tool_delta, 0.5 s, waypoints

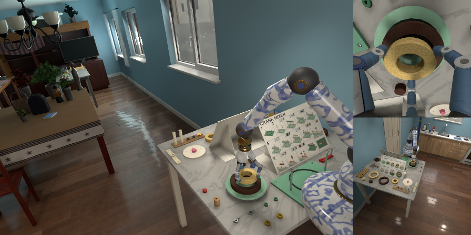R 222 776 923, 0 100 0, -92 0 39, 88, tips 0 -57 147, 44 24 147, -43 23 147. Base. Camera 876, -7 41 91, 99 16 0

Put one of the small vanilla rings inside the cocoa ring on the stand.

R497509504500499499485t500504500i491496499m508497500 B500499500
